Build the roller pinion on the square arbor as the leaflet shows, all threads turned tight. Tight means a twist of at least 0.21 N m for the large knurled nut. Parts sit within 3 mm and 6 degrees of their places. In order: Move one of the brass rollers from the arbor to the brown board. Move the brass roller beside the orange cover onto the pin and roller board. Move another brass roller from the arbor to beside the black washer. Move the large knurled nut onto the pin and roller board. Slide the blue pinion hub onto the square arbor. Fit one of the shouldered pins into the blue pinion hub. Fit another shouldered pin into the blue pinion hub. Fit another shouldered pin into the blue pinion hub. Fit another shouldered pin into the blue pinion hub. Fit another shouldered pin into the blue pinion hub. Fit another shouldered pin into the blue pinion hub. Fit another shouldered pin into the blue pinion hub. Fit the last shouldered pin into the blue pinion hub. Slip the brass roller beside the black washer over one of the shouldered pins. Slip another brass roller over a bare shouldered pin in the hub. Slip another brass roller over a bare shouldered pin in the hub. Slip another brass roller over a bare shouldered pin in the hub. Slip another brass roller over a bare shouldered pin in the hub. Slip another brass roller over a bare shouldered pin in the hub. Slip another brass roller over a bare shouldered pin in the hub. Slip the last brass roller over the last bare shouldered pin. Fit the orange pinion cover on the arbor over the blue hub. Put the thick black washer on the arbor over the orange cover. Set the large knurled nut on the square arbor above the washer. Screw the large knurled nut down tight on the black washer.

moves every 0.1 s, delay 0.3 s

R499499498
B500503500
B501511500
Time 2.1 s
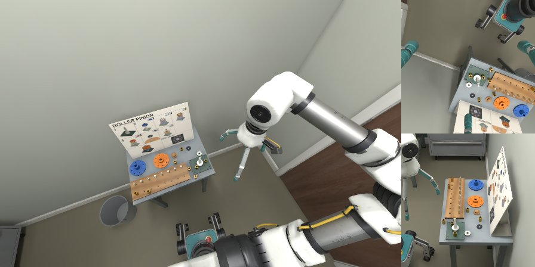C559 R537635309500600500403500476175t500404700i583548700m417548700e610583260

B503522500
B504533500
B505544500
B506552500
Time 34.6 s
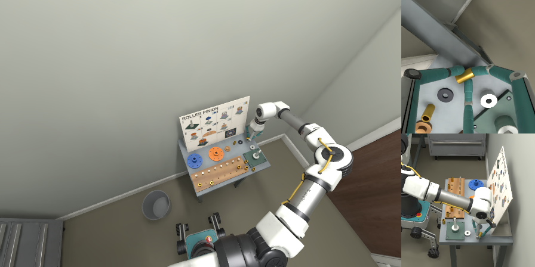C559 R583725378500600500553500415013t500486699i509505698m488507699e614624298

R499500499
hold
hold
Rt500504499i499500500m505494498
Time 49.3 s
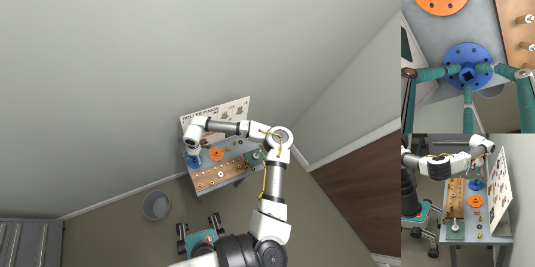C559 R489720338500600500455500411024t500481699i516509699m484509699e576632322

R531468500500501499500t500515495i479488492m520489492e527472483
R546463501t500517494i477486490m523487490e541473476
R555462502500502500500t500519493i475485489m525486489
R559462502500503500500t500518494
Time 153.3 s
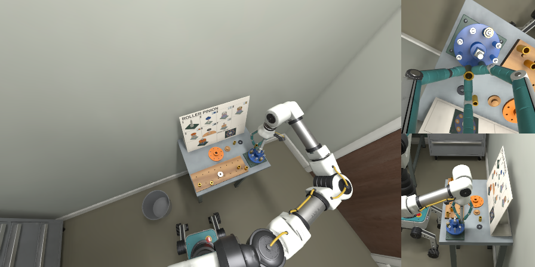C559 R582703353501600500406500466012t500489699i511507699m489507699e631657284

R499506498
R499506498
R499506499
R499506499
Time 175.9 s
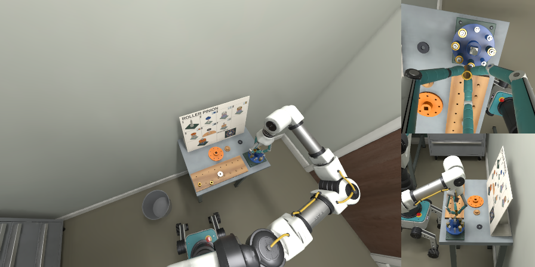C559 R579697339500600501501501400012t500487699i509506699m489506699e636654275

hold
hold
hold
R499500499i490491495m511491495
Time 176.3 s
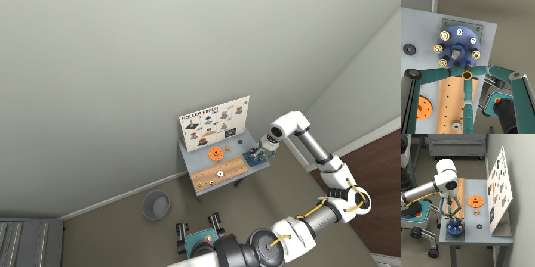C559 R582700336500600500501500400012t500487699i509506699m489506699e637653272

R500501498
R500504498
R500505498
R500506499
R499506499
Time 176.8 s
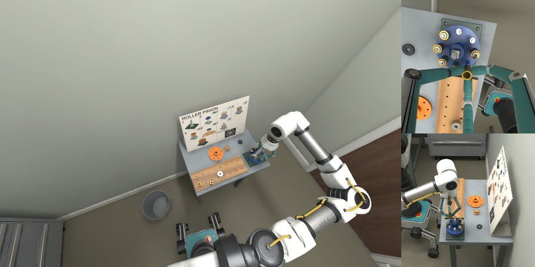C559 R582700336500600500501500400012t500487699i509505699m489506699e638653271

R499506499
R499506498
R499506499
R499506499
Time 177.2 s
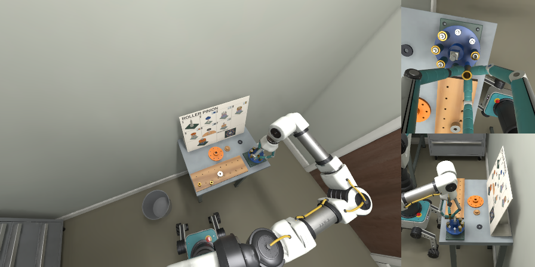C559 R582703336500600500501500400012t500487699i509505699m489506699e638653271

R499506499
R500506499
R500506498
R500506498t500511496i491490496m511490495
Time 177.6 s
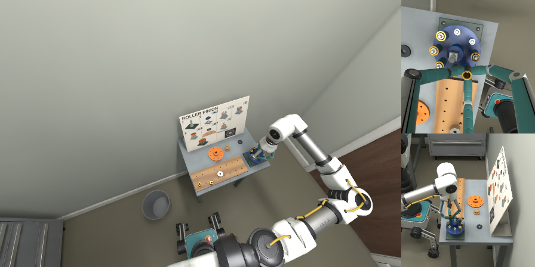C559 R582705336500600500501500400012t500487699i509505699m489506699e638654270

R499506499
R499506499
R499506499t500511496i491492496m509492496
R499505499t500508497i494494497m506494497
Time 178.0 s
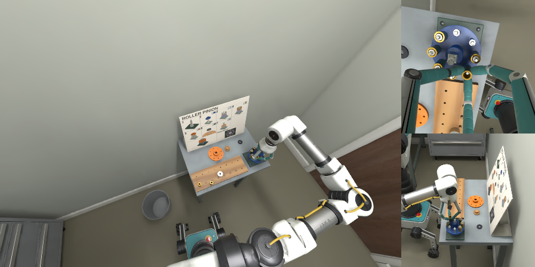C559 R582708336500600500501500400012t500486699i510505699m489506699e639654269

hold
Rt500509497i494494498
hold
hold
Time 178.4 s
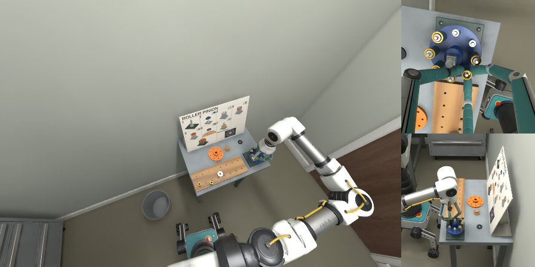C559 R582710336500600500501500400012t500486699i510505699m489506699e639654269

R499498498t500506498i496496498m504496498
R499497499t500501500i499499500m501499500
Rt500499500i501500500m499500500
R498495499t500499500i501501500m499501500
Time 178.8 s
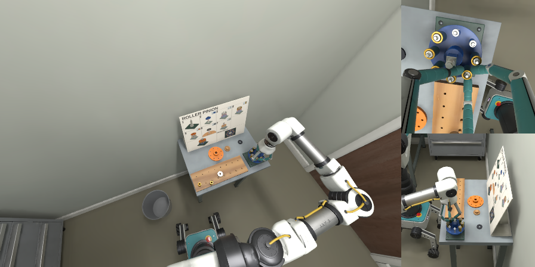C559 R582710336500600500501500400012t500486699i510505700m489506699e639654269

R498489498500501500500t500498500i502501500m498501500
R494482496500502500500t500497500i502501500m498501500
R481480490500505500500t500497500i504502500m497502500
R465483482500507500500i504503499m497502500
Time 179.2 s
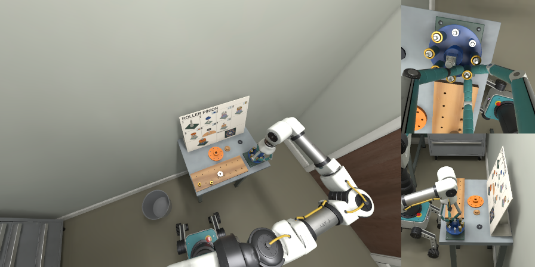C559 R582710336500600500501500400016t500485699i512506700m488507699e639654269

R451490476500510500500
R443496472500513500500e489504524
R440501470500515500500e486505528
R439504469500516500500e482505532
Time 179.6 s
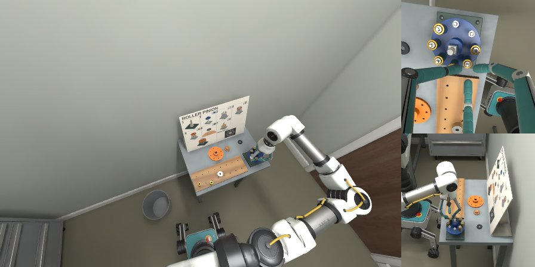C559 R575704332500600500495500400024t500481699i516509699m484509699e637655274

R439505469500517500500
R439505469499518500500
R439505469499518501500
R439505469499517501500
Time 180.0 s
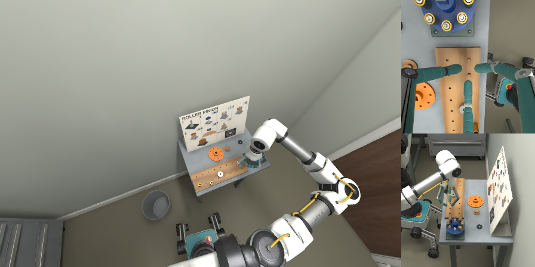C559 R557704323500600501479501402025t500481699i517509699m484509699e631656284

R439505469500517501500e459505543
R439505469500516500500e457496543
R441506470500514500500e454495541
R446507472500512500500e453497537
